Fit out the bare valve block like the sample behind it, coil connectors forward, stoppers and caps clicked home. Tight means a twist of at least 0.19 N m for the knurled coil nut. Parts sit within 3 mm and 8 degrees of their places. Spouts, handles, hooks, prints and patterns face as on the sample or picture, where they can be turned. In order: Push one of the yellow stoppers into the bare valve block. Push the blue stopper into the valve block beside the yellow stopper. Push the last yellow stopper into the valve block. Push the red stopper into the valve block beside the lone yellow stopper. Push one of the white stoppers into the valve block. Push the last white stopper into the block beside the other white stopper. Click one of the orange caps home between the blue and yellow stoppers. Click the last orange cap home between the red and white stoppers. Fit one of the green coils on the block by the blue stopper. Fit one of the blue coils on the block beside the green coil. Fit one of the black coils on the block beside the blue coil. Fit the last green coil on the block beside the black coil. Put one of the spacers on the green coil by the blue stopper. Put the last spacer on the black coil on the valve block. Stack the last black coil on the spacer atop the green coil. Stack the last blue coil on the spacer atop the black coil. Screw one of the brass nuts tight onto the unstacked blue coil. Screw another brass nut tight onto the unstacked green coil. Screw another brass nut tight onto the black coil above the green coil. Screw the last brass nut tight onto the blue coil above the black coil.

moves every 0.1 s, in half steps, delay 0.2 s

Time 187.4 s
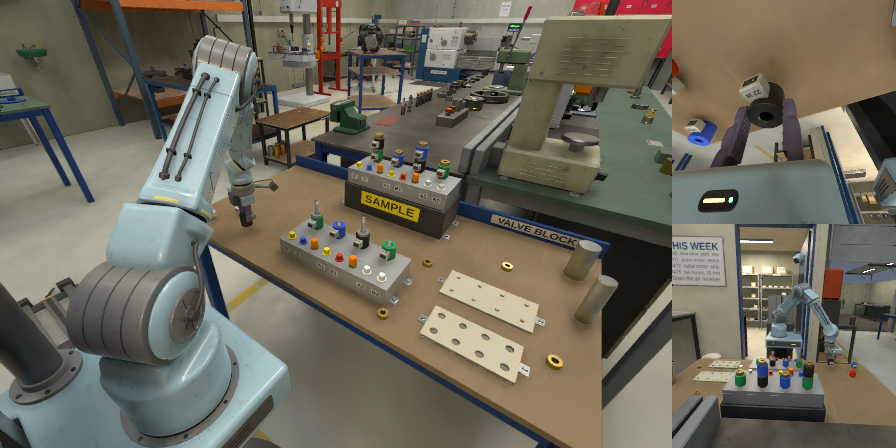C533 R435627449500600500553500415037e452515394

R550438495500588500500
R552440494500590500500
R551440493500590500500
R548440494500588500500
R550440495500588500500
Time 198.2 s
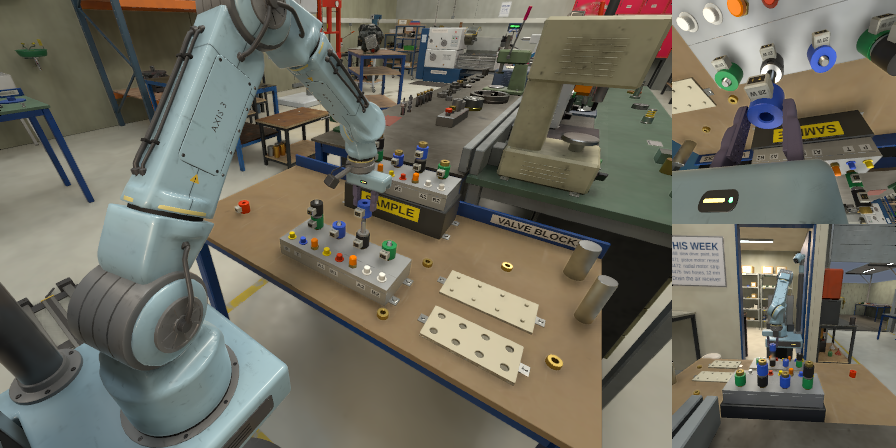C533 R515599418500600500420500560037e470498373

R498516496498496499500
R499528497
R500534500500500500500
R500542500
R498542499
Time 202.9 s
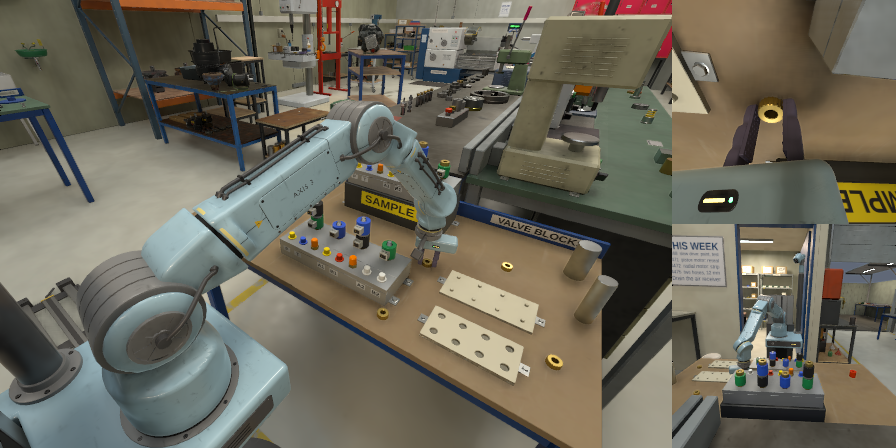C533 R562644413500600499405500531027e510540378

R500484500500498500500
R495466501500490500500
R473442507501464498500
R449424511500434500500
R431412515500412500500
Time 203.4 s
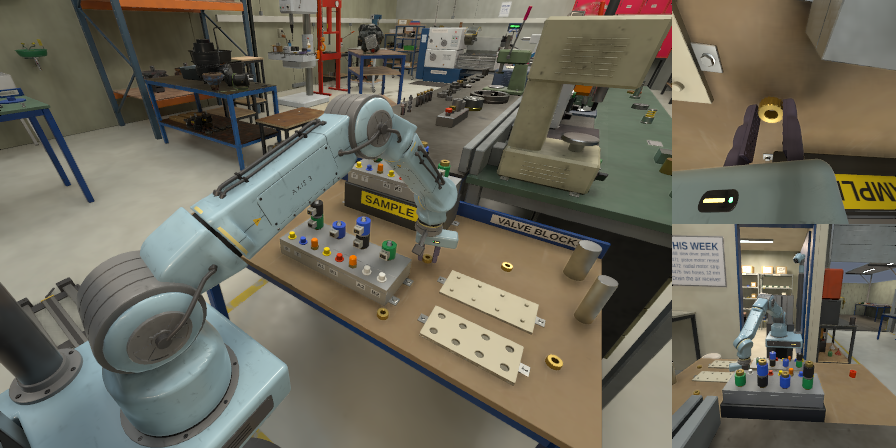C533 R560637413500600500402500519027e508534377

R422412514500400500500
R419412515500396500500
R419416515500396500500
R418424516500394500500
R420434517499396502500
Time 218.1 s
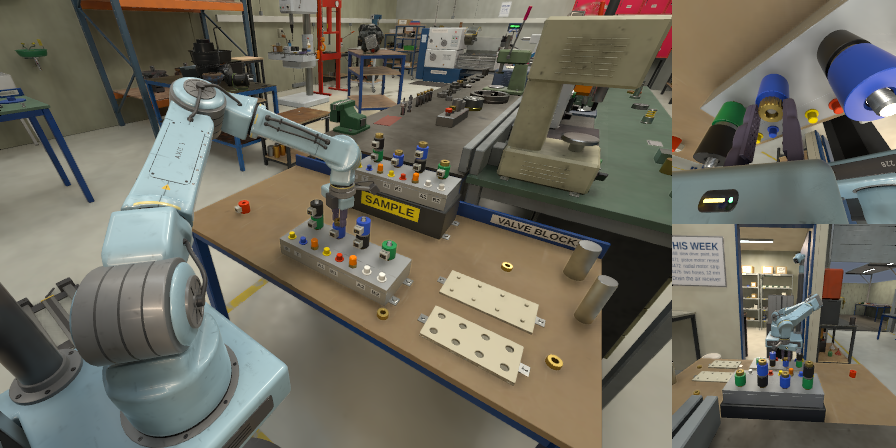C533 R505618425500600501554501416027e431538407

hold
R500502500500494500500
R504502500497458501500
R510504503497416501500
R512504507500394500500
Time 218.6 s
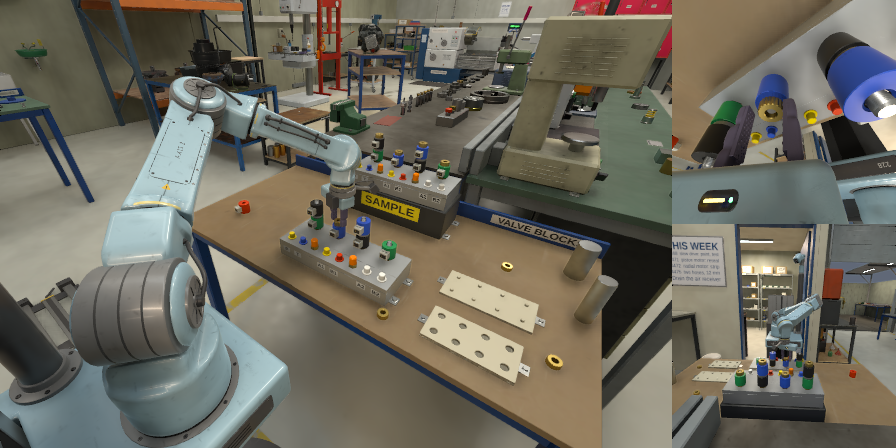C533 R505618425500600500565500424035e432536406

R507502511500388500500
R502500515500386500500
R500498516500386500500
R496498514500386500500
R494500515500388500500
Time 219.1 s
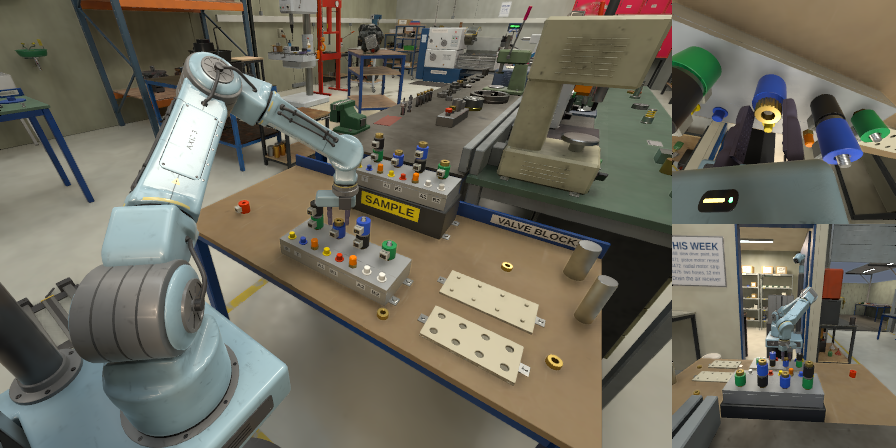C533 R507619428501600500599500517035e443525401

R490500513499388502500e530472481
R488498509499388502500e530474481
R487498506500388500500
R485500505500386500500
R483500501500386500500
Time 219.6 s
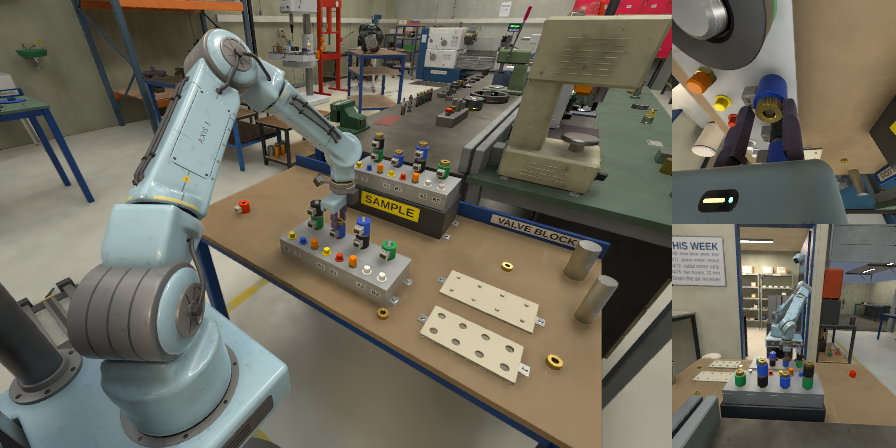C533 R505619431500600500543500590035e450518396

R485500498500388500500
R487498495500390500500
R487500490500388500500
R488500488500386500500
R491500488500388500500
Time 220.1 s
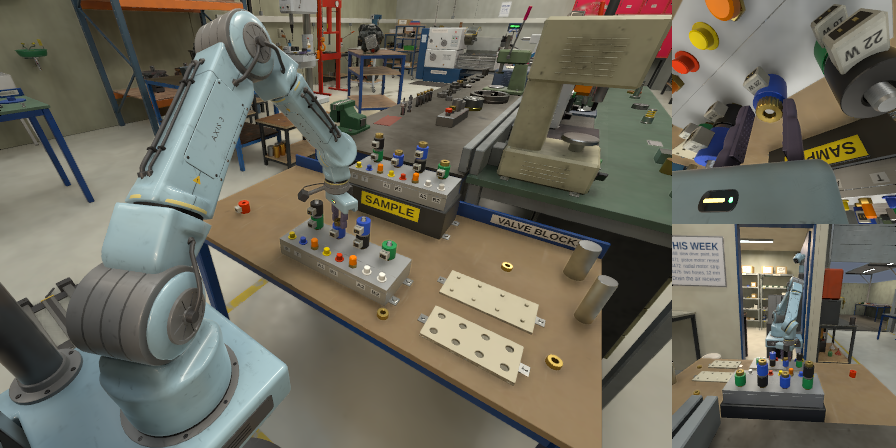C533 R501619430500600500433500574035e462510388

R495500485500388500500
R499498483500388500500e534488474
R502498485500388500500
R504500486500386500500
R508500486500388500500
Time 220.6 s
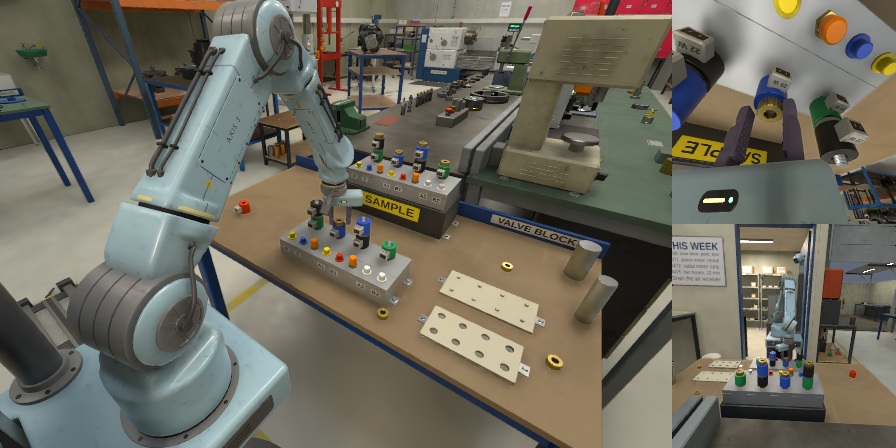C533 R499619426500600500403500477035e472506381

R510500487500386500500
R512500491502386501500
R515500495502386501500
R515500498500388500500
R514500499500388500500
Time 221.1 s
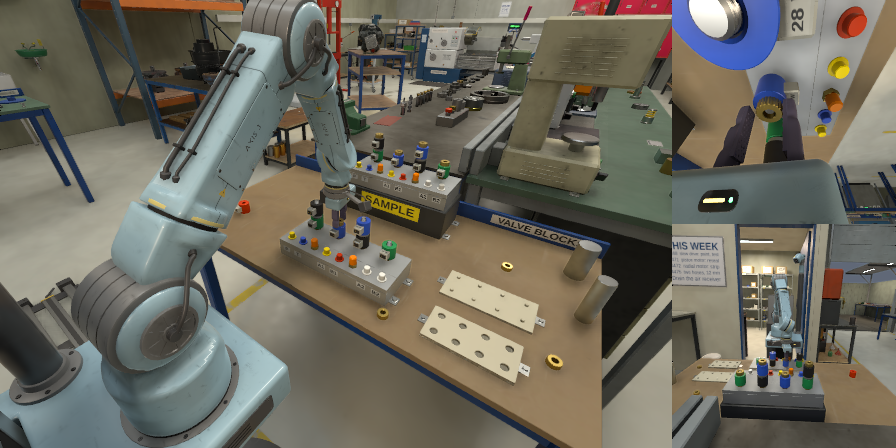C533 R502619423500600500473500404035e485506373

R514500504500388500500e538512483
R514500508501390498465
R507500509500426500500
R502500504500470500500
hold
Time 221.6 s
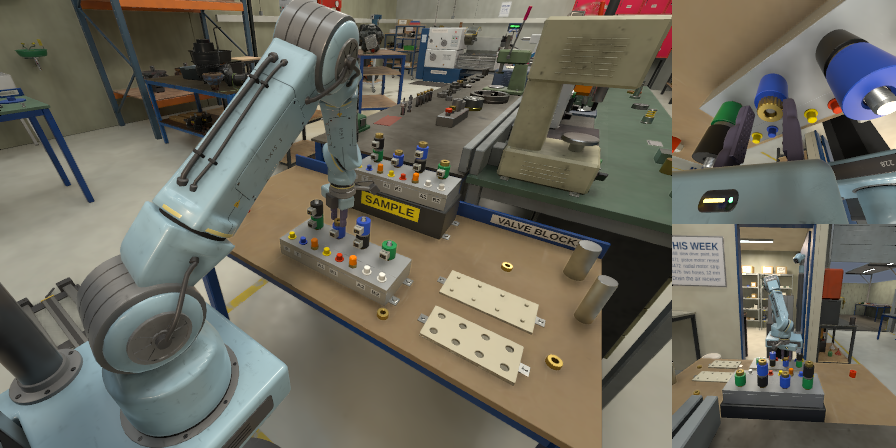C533 R505619424501600500560499420033e493509369

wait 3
R501500498
hold
hold
R496500495499546502500
R490500494499590502500
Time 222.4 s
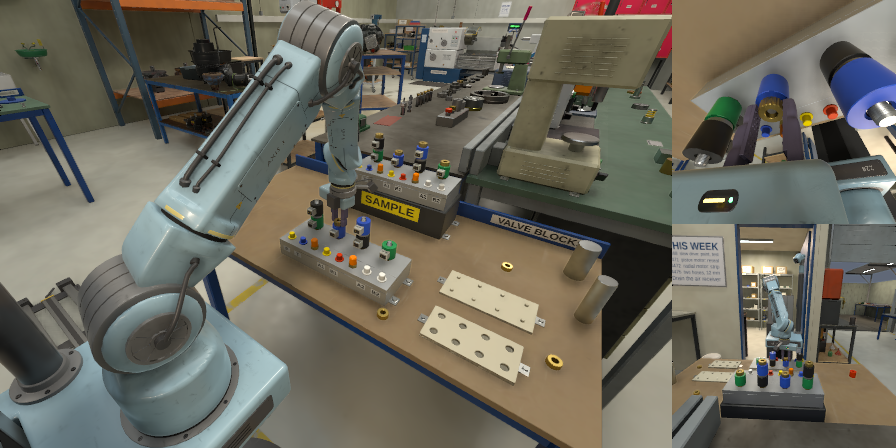C533 R506619425501600500565500424027e495510369

R487500495500608500500
R488500497500608500500
R488500500500606500500
R487500502500608500500
R488502504500608500500
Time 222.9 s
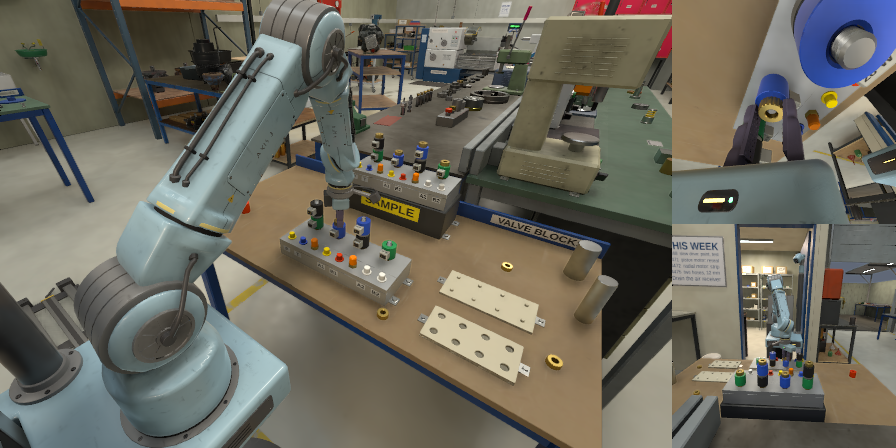C533 R503619424500600500498500400027e488507372

R490502508500608500500e453498528
R492502509500608500500e453502528
R494502510500606500500e457504525
R497502512500606500500e459506527
R499502513499608502500e460510528
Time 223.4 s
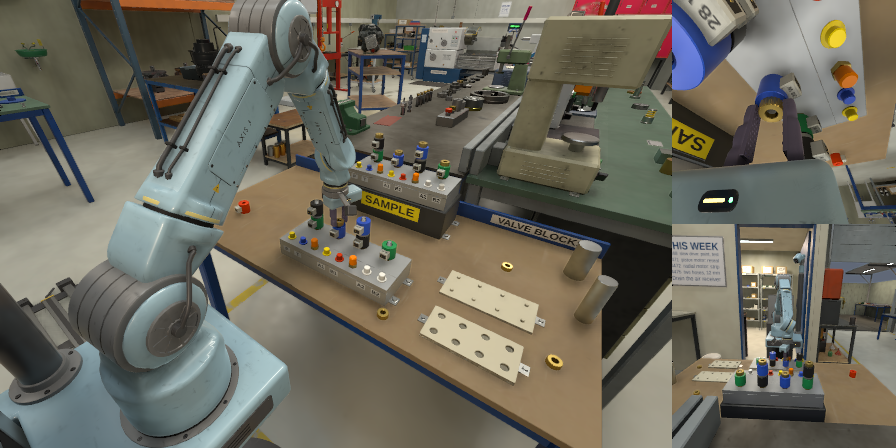C533 R500619425500600500414500450027e476506378

R502502513499608502500
R504502512500606500500
R507502511500606500500
R510502511500606500500
R512502507500606500500
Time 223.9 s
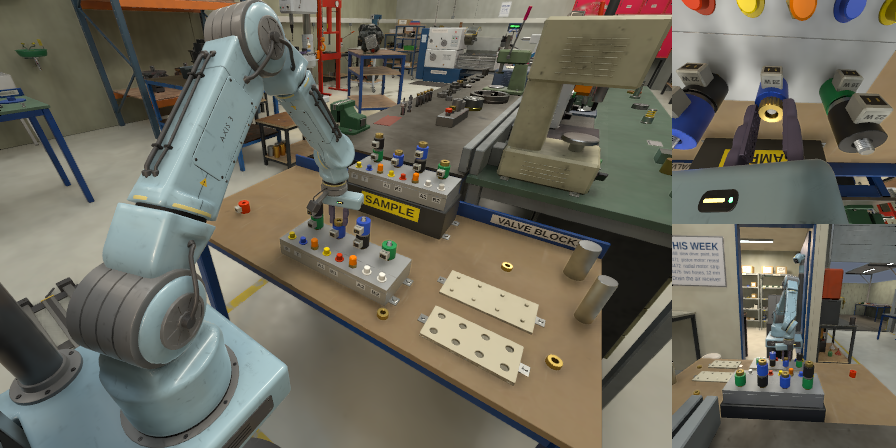C533 R500619429500600500416500555027e463509387

R513502505500606500500
R514504504500606500500
R516504500500606500500
R500500500500500500500
hold
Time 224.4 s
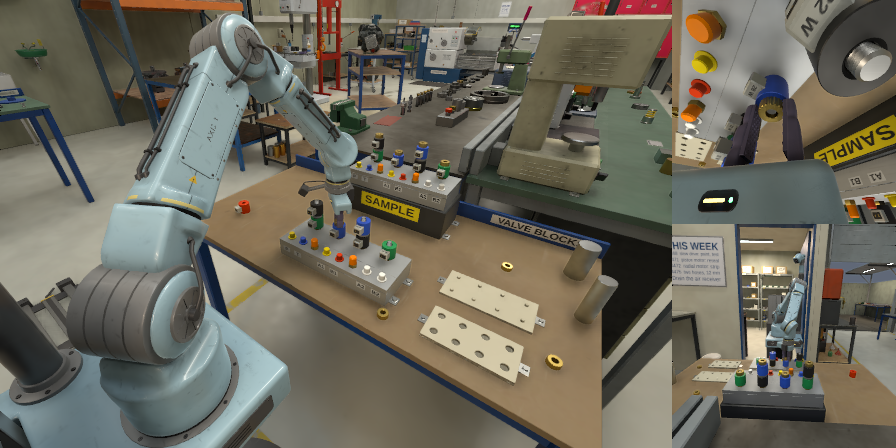C533 R503619431501600500500500600027e454514393

hold
hold
hold
R502500501500502500500
R504500500500524500500
R507500500499552502500
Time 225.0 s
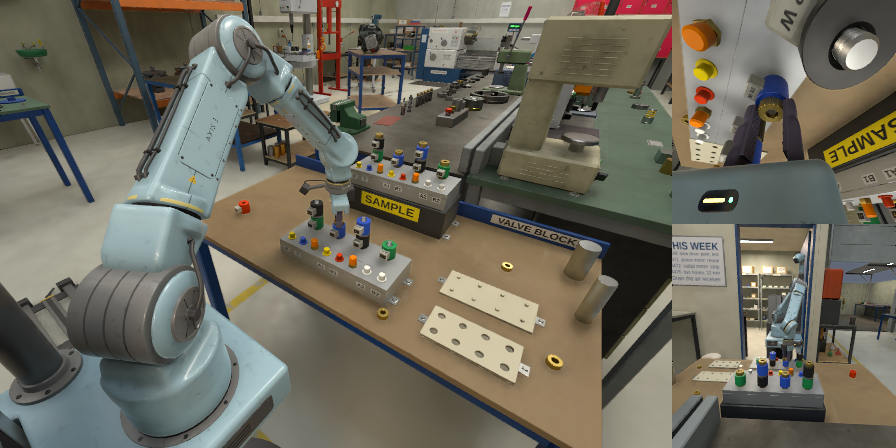C533 R502619430500600500492500600027e456513392

R508500498499570502500
R508500498500572500500
R507500497500562500500
R504500498500548500510
R504500498500526500508
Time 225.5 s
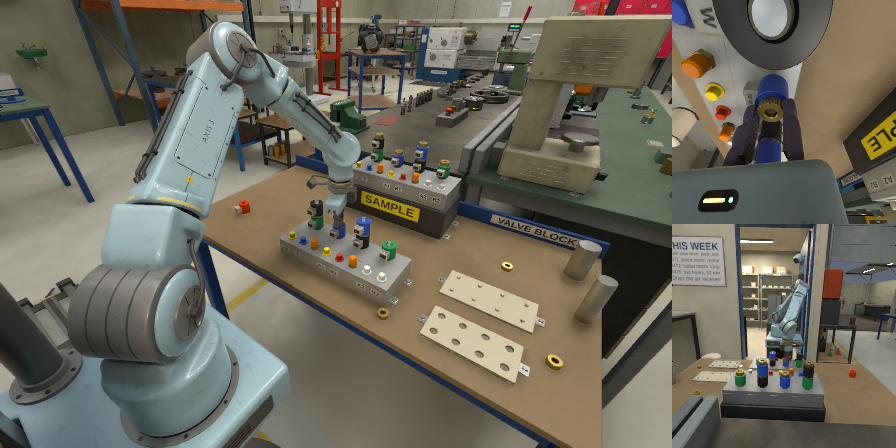C533 R504619430500600500541500591028e452517395

hold
hold
R500498500
R501486503
R503470502500498500500
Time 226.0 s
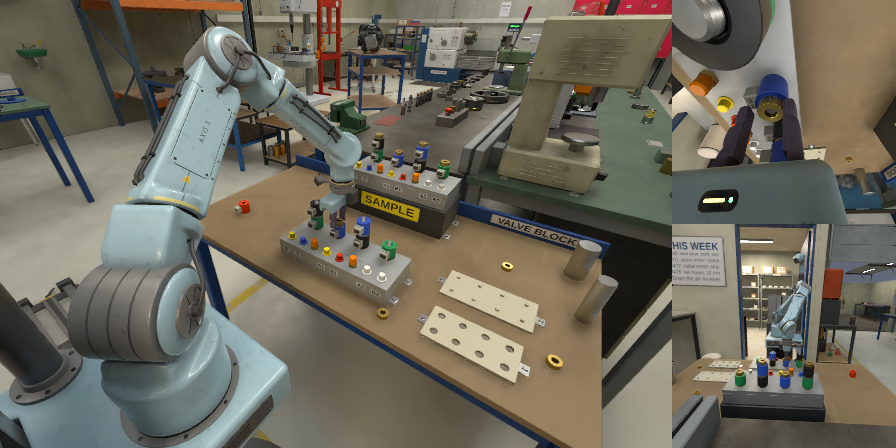C533 R505619430500600500555500583036e451517396

R508456486500488500500
R513450463500474500500
R521450433500452500500
R531458409500434500500e535436434
R536478393500424500500
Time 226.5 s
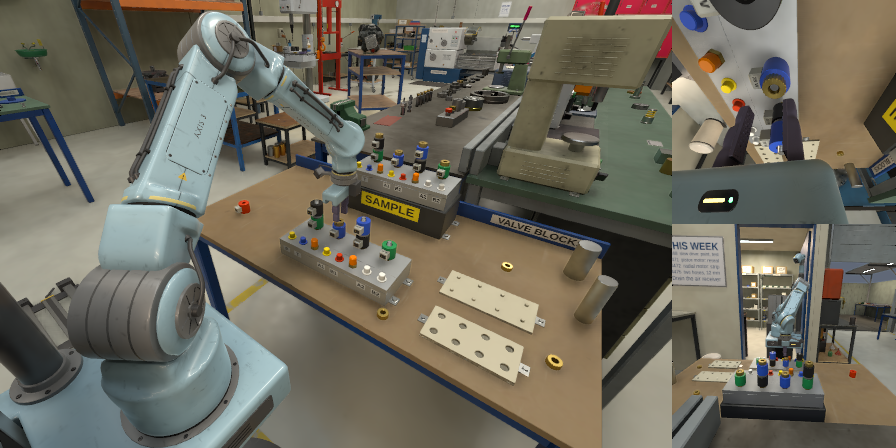C533 R507609425500600500543500590036e453507387

R534504392498422499500
R535528395498424499500
R534546399500426500500
R530560406500430500500
R529568408500434500500
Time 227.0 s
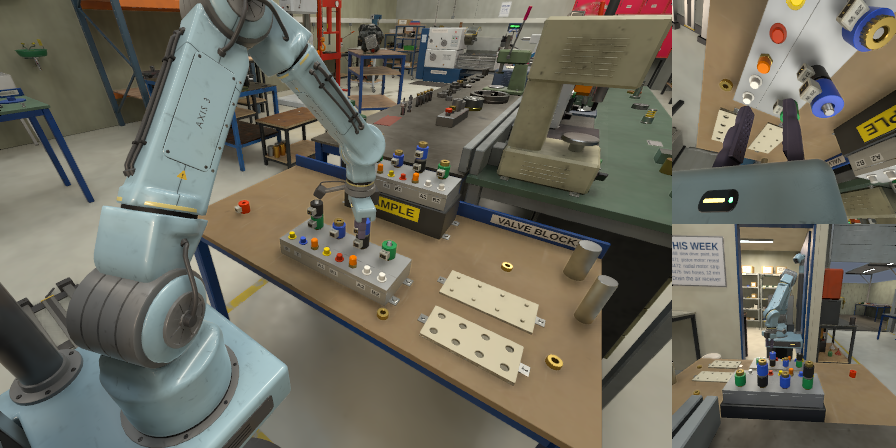C533 R516609397500600500475500597036e470497371

R528570414498438499500
R526570422498444499500
R519574437500456500500
R514570457500470500500
R507554476500484500500
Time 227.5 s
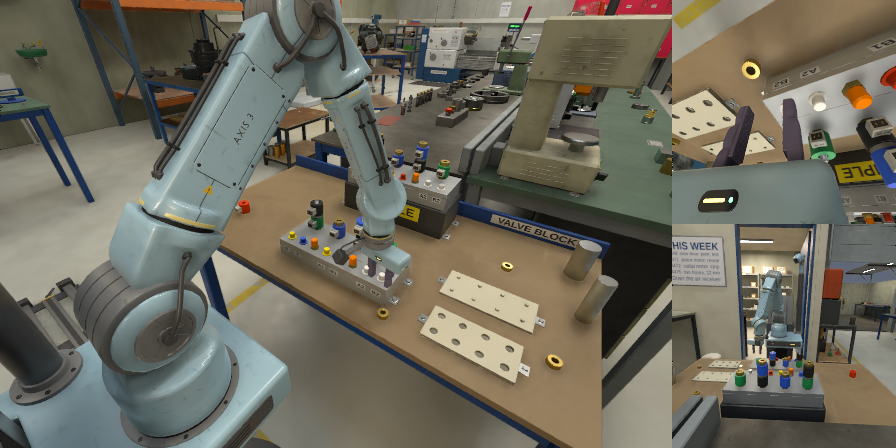C533 R523628374500600500426500567036e494503361

R504532493
R501516498
hold
R500500500500500500500
hold
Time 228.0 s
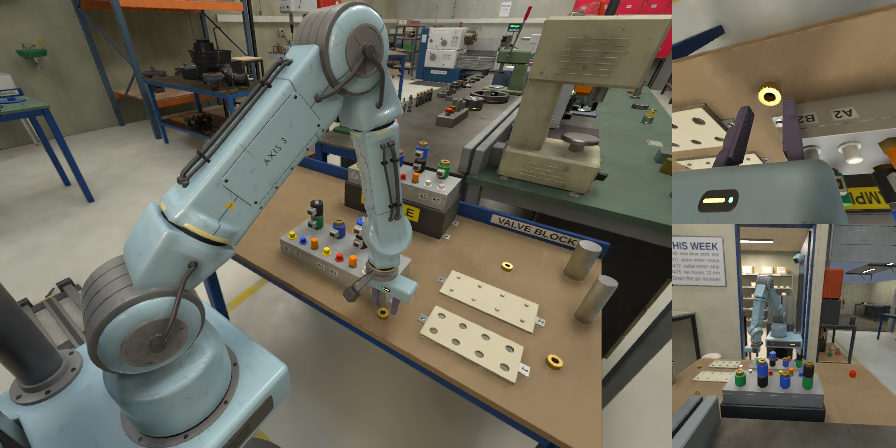C533 R525638369500600500419500559036e502509360

R500502500
R498512499
R499522497
R500526496
R502522497500500500464
R501514498
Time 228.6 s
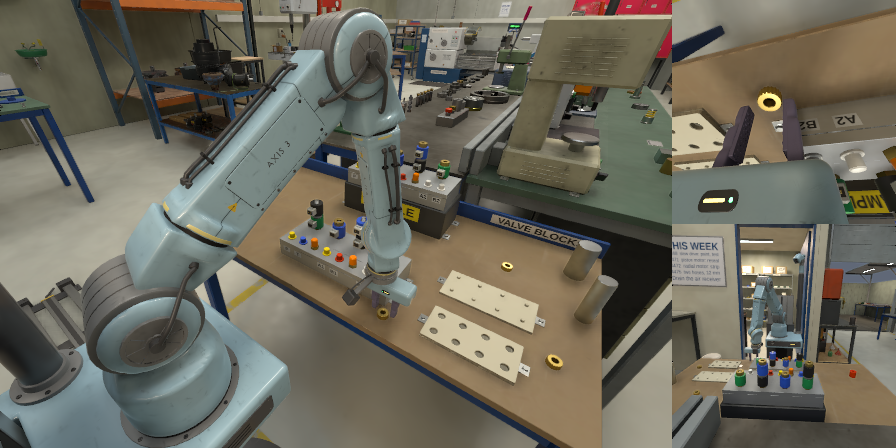C533 R525641369500600500419500559036e504511361

hold
hold
hold
hold
R500498500
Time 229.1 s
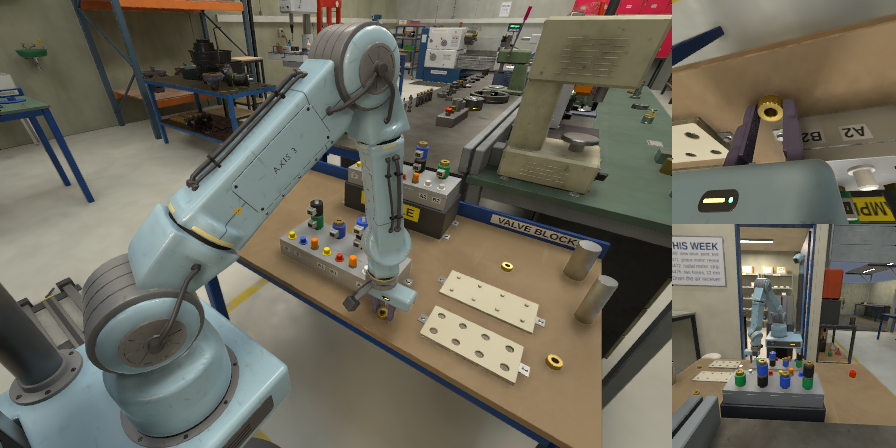C533 R525644369500600500419500559027e506514361

R500482500
R501460503500494500500
R504426509500478500500
R507404520500456500500
R511408532500428500500
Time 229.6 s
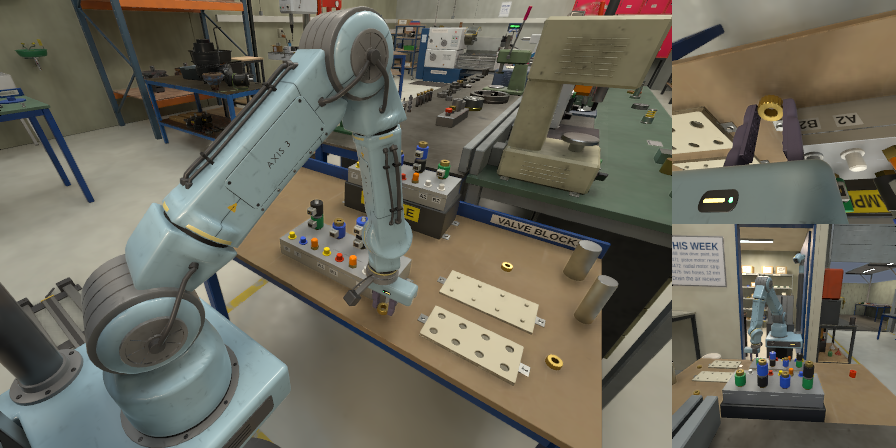C533 R525638369500600500417500556027e503510360

R515428541500406500500
R517450545500396500500e491482480
R517466545501392498500
R518476548501390498500
R516484547500392500500
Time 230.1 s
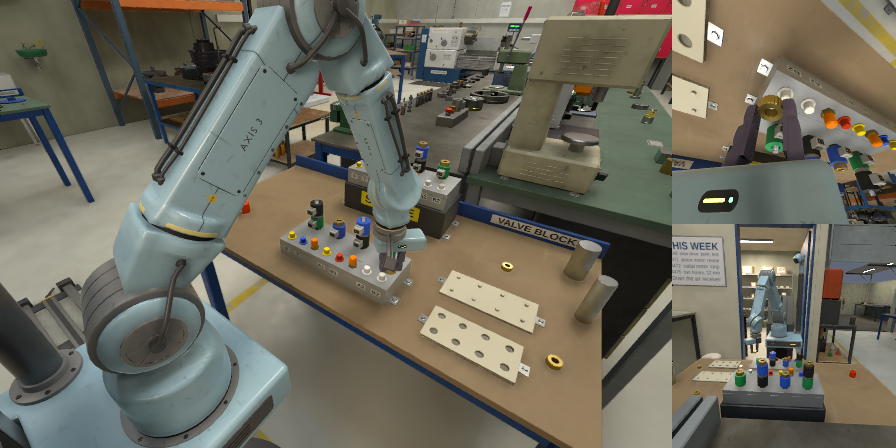C533 R529618379500600500402500480027e493498354

R515486549500390500500
R516486547500390500500
R517488545500392500500
R517492545502394501500
R515498541502406501500
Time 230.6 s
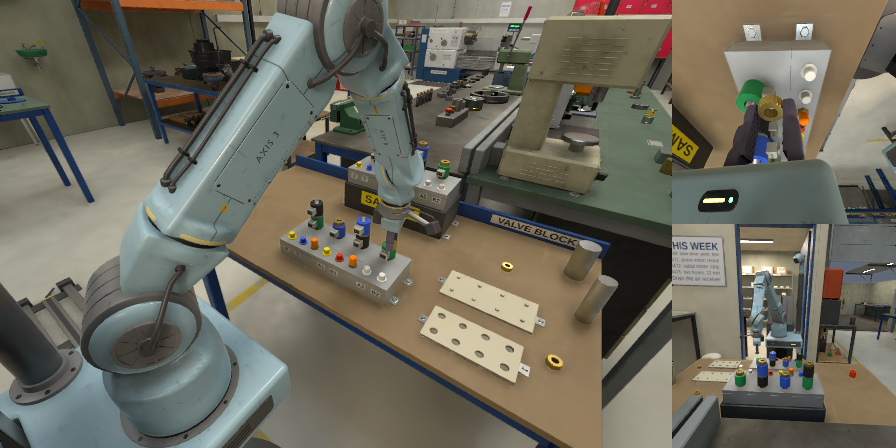C533 R534613393500600499476499403027e501502349

R513502533500424500500
R507510520500452500500
R504516509500476500500
R502512504
R501504503501498498500
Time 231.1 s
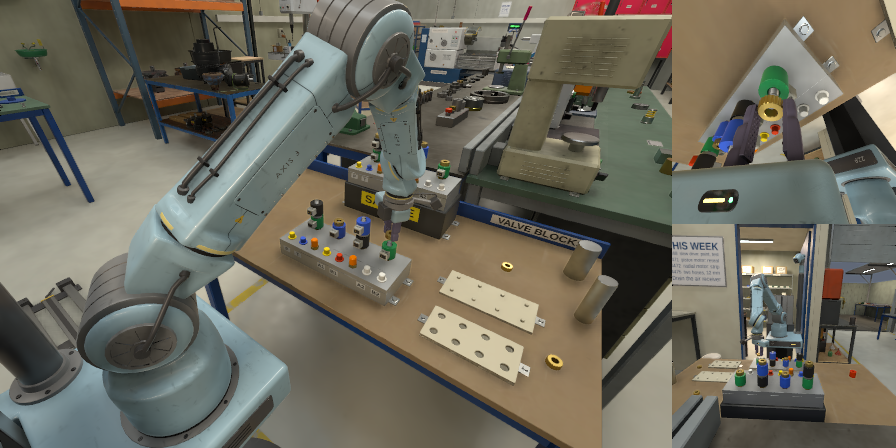C533 R536615400500600499535499406027e508507349

hold
hold
R498506496
R497512493
R498516496
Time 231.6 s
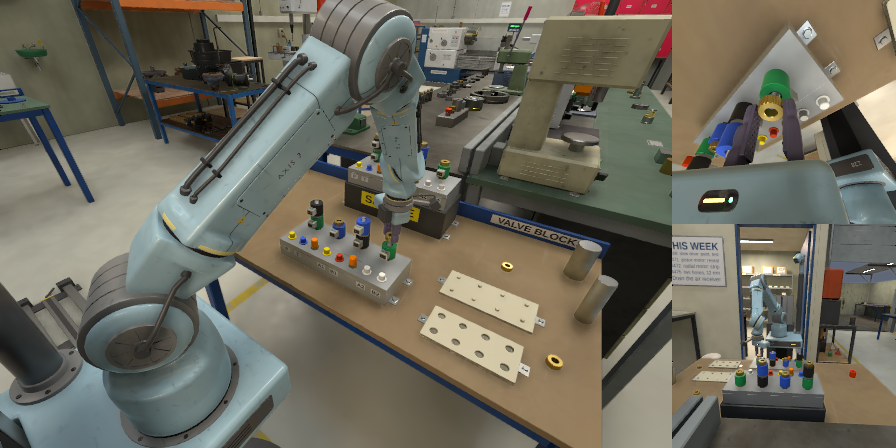C533 R536616400501600500536500407027e508508349

R498514499499506502500
R494508499499546502500e486496520
R489502498500588500500e469488528
R486502501500608500500e465488531
R486502503500612500500e464490532
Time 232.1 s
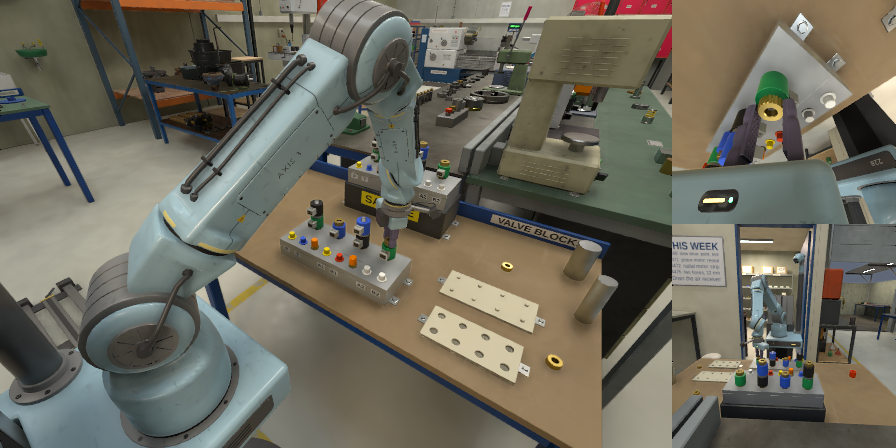C533 R535618400500600500504500400027e505508353

R488502504500610500500e465492535
R489502507500610500500
R492502509500612500500
R494502510500612500500
R496502511500612500500
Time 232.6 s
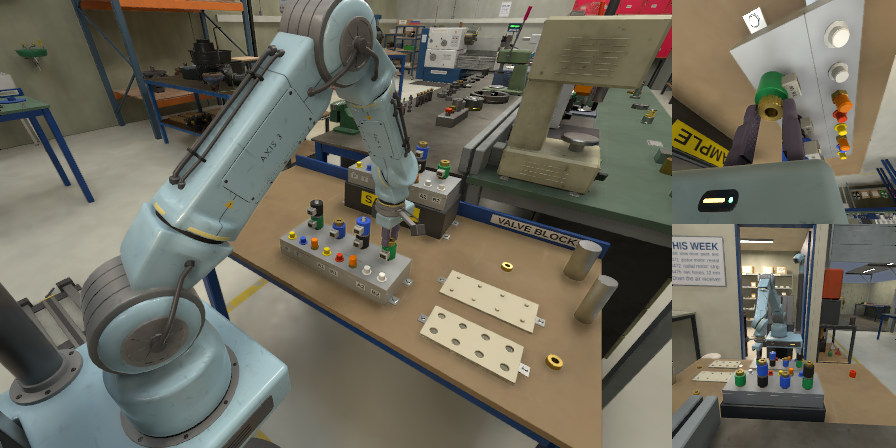C533 R532618401500600500422500438027e498506360

R498502511500610500500
R502502513500612500500
R503504511500612500500
R507504509500610500500
R509504508500610500500e468516542
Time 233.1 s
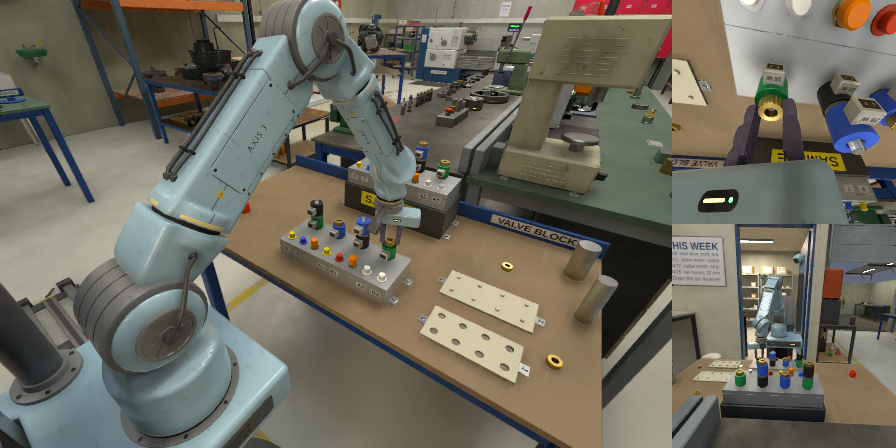C533 R532618405500600500407500537027e489507370

R511504504500610500500e470520543
R512504503500612500500
R512504500500610500500
R513504498500610500500
R513504494500612500500
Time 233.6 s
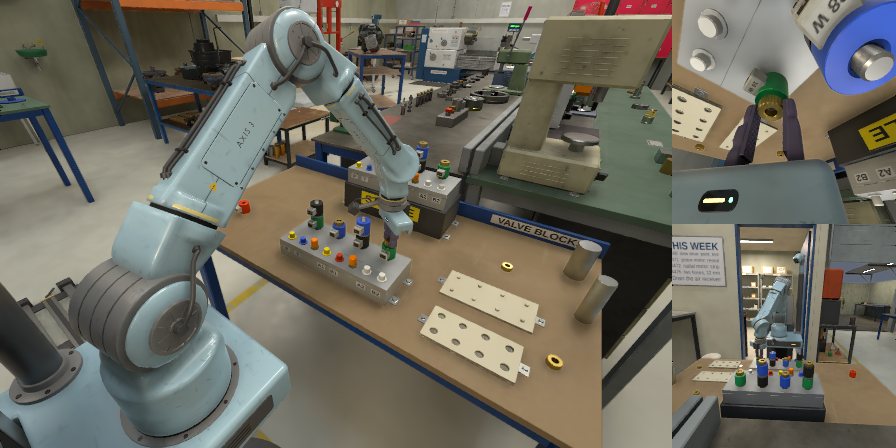C533 R535618407500600500485500599027e481511381

R511504493500612500500
R509504489500610500500
R507504488500610500500
R506504485500612500500
R503504483500612500500e472538535
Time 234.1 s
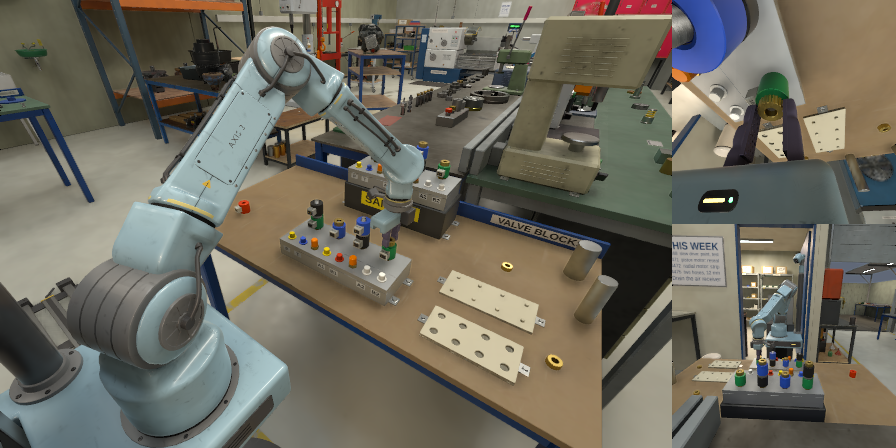C533 R538618405500600500583500555027e473519391

R500504484500610500500e470540535
R498504485500610500500
R496504484500612500500
R494504487500602500500
R494504490500566500500
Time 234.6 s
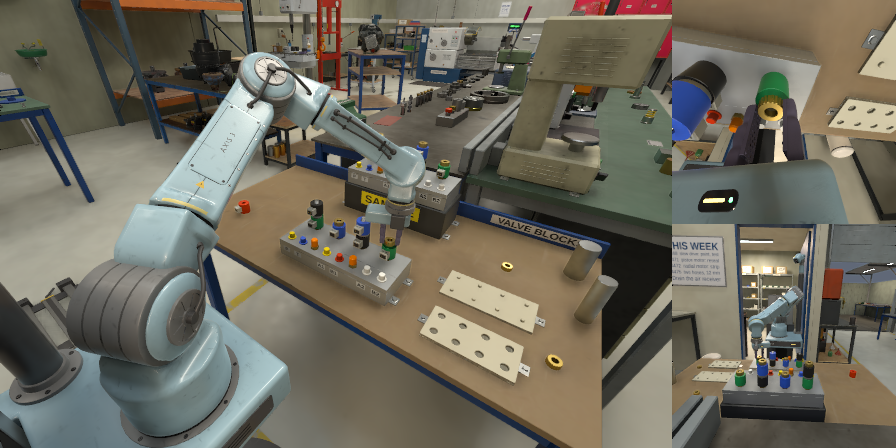C533 R538618402500600500594500465027e467527398

hold
hold
hold
R500500500500500500500
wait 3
R500500500500500500510
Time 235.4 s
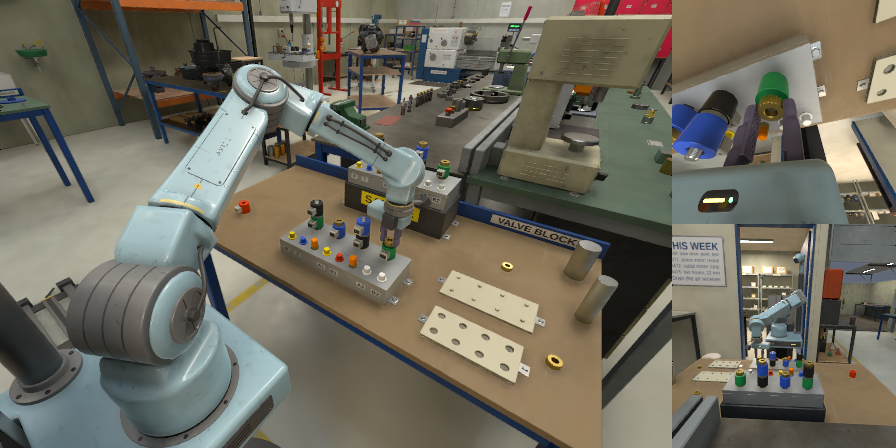C533 R537618401500600500573500431027e463532402

R500500500500500500508
hold
hold
R502500501500482500500
R505502503499438502500
R510502506499404502500
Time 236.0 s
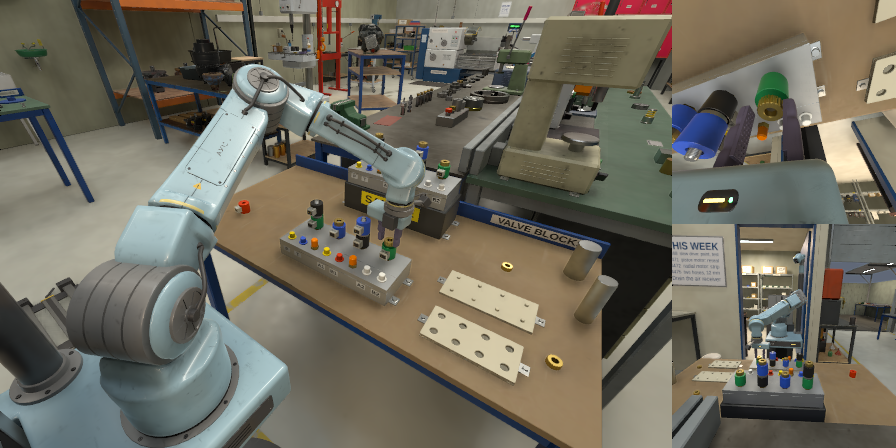C533 R537618401500600500573500431035e463532402

R508500510500392500500
R503498514501388498500
R498500515500390500500
R495500516500390500500
R494500515500388500500
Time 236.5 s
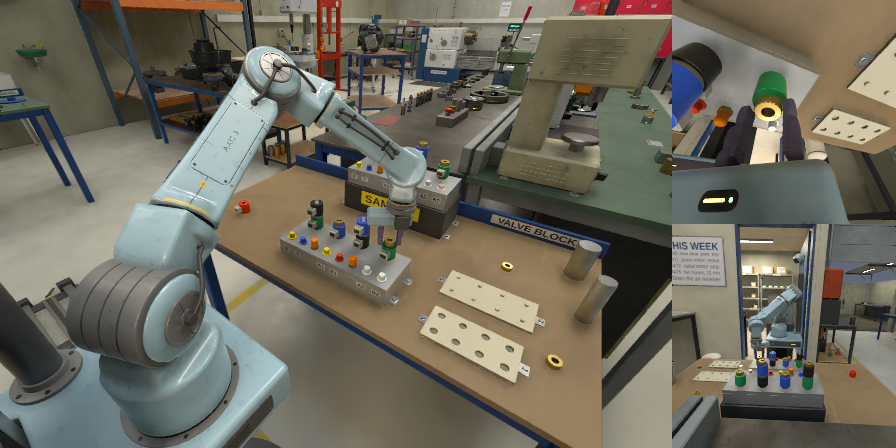C533 R539618403500600500599500516035e472522393

R490498513500388500500
R489498510500388500500
R487498506500392500500
R486500503500390500500e518478474
R486500501500390500500e518480474
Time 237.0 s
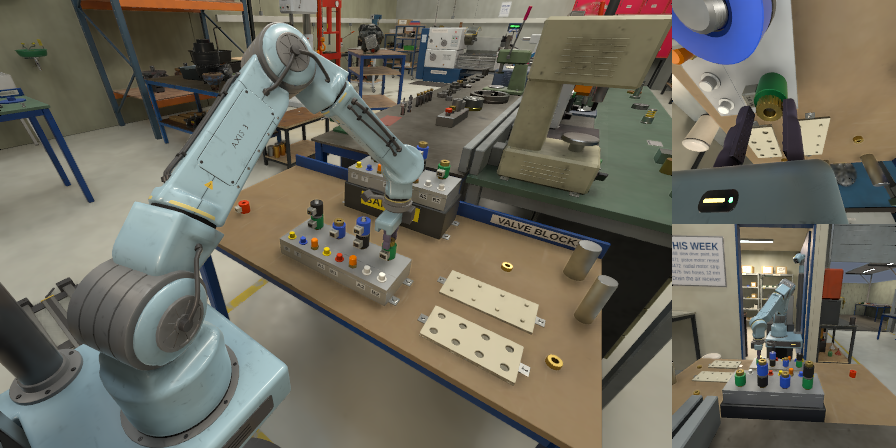C533 R537618407500600500535500594035e479514384

R485500498500390500500e522480467
R485500494500390500500e524480463
R486500492500392500500e526480464
R489498491500390500500
R491500488500390500500
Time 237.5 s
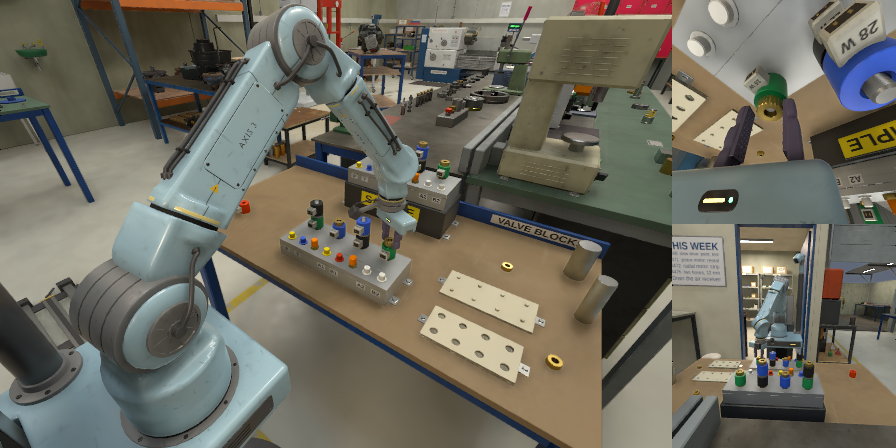C533 R533618406500600500445500583035e483509378

R495500485501390498500
R498500485501388498500
R500500484500388500500
R504500486500392500500
R505498487500392500500
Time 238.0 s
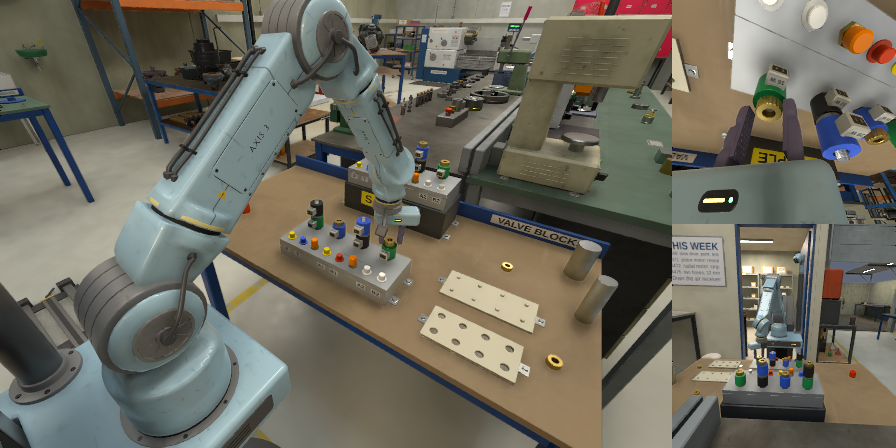C533 R531618403500600500401500484035e493505365

R509498489500390500500
R512500491500388500500
R514500492500390500500
R515500495500390500500
R513502501500390500500e530514474
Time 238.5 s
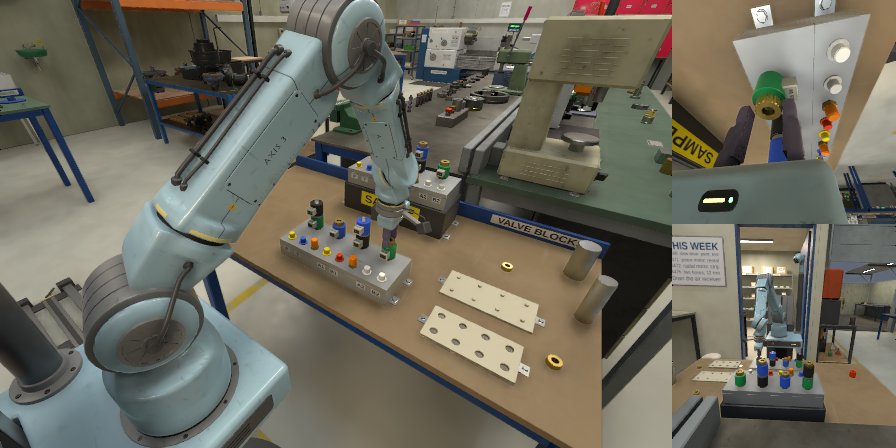C533 R533618400500600500464500407035e503506355

R513500505500406500465e524514479
R507500504500450500500e513508489
hold
hold
R498500499500500500500
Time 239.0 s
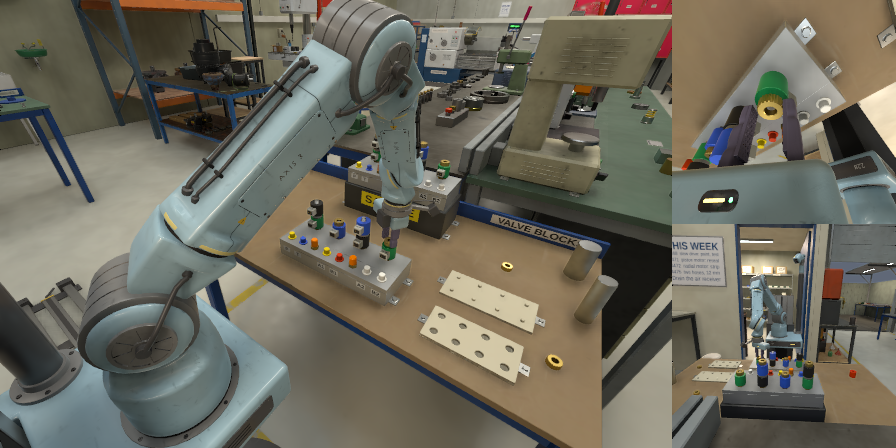C533 R536618400500600500536500407027e508509350

hold
R497500498500518500500
R492502498500560500500
R488502497502596501500
R486502501502610501500
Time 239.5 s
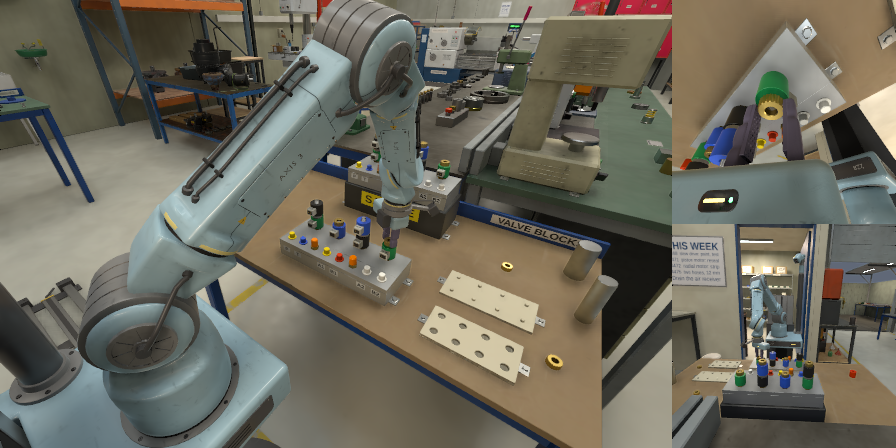C533 R536618400500600500532500405027e508509351

R486502503499614502500
R488502504499612502500
R490502508500612500500
R492502509500614500500
R494502510500612500500
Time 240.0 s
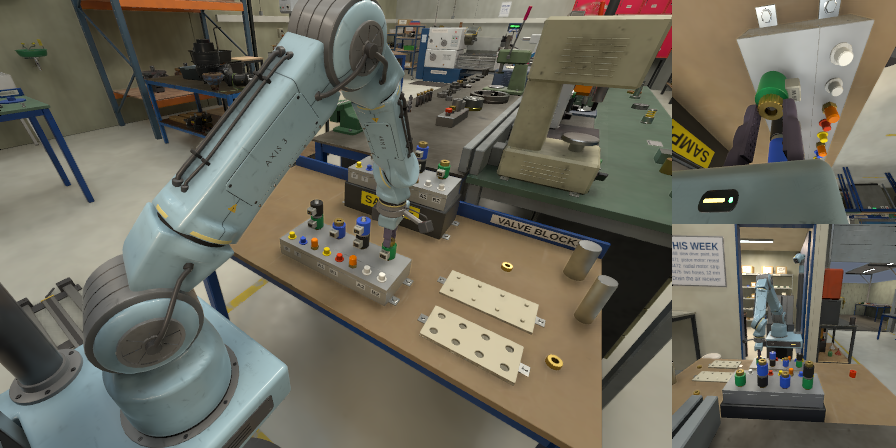C533 R533618401500600500432500427027e498506360

R497502512500612500500e463504543
R500502512499612502500e464508544
R503502511499612502500
R504502509499610502500
R507504509499614502500
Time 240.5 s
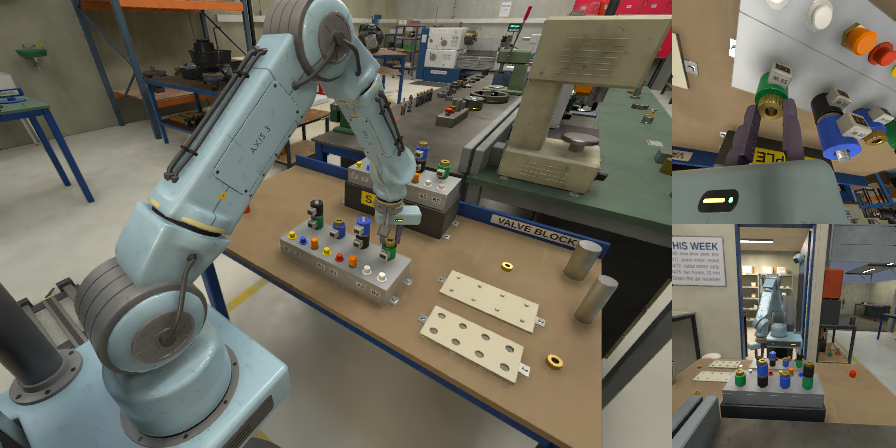C533 R532618404500600500402500522027e489507371

R509504508499614502500
R511504504499612502500
R511504502500612500500
R513504498500612500500
R512504496500614500500
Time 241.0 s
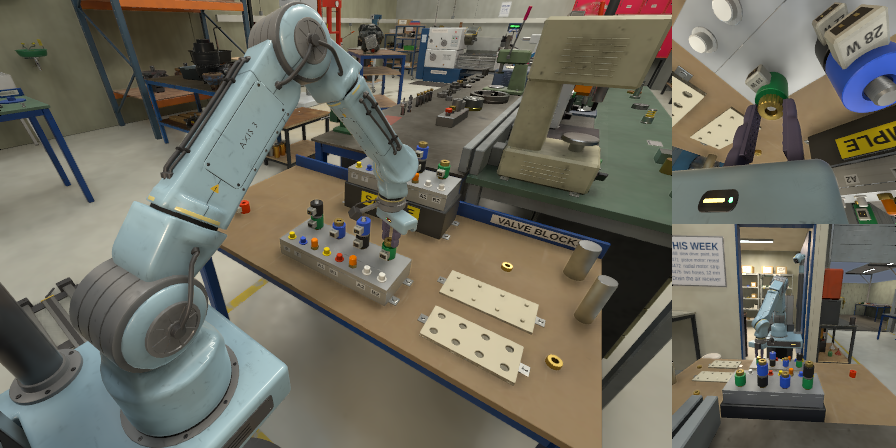C533 R534618406500600500469500595027e481511380

R511504493500612500500
R511504490500612500500e472532539
R509504489500610500500
R508504486500612500500
R505504484500612500500
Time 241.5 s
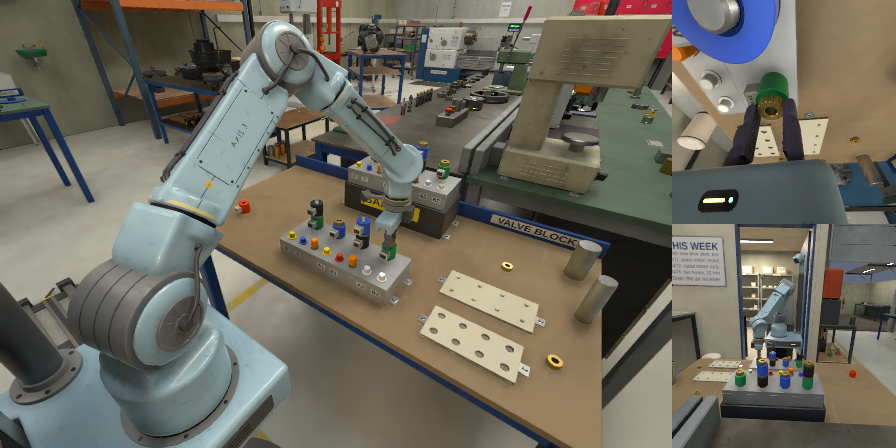C533 R537618406500600500567500574027e474518390

R503506483500614500500
R500506484500612500500
R498506485500610500500
R495506485500612500500
R494506487497594501500e473542530
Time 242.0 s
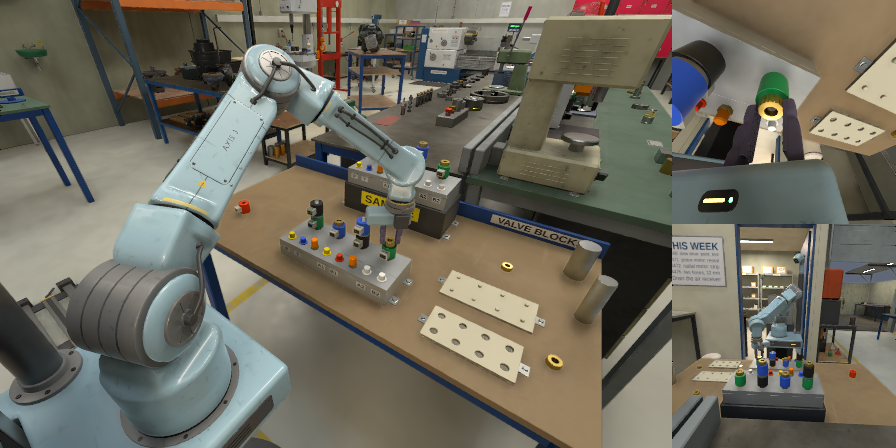C533 R538618403500600500598500479027e467526398

R496506491497550501500e484528519
R499504495500516500500e493512508
hold
hold
R500500500500500500500
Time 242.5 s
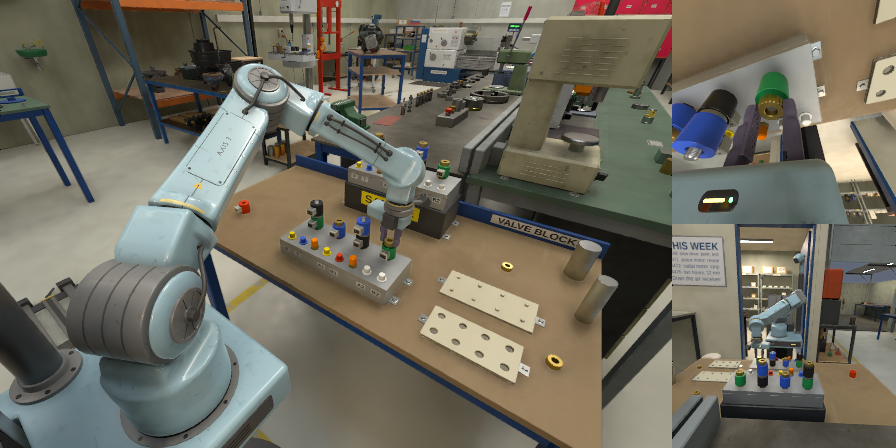C533 R537618401500600500573500432027e464532402

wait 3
R500500500500500500510
R500500500500500500508
hold
R500500500
R502500501500488500500
